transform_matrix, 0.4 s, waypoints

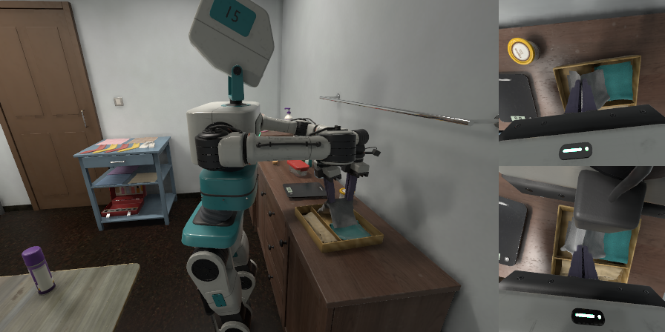R 442 93 112, 24 9 -97, 31 -95 -1, 2. L 520 119 111, 0 2 -100, 30 -95 -2, 4. Base. Camera 209 -813 588, -11 93 -35, 99 11 -2
right matrix: 0.920 0.312 0.236 0.442 0.299 -0.950 0.088 0.093 0.252 -0.011 -0.968 0.112; gripper: 0.002
left matrix: 0.953 0.302 0.002 0.520 0.302 -0.953 0.020 0.119 0.008 -0.018 -1.000 0.111; gripper: 0.004
base: 0.000 0.000 0.000

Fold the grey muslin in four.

right matrix: 0.916 0.312 0.252 0.436 0.287 -0.949 0.130 0.102 0.280 -0.047 -0.959 0.149; gripper: 0.000
left matrix: 0.953 0.303 0.022 0.514 0.301 -0.952 0.060 0.128 0.039 -0.051 -0.998 0.147; gripper: 0.000
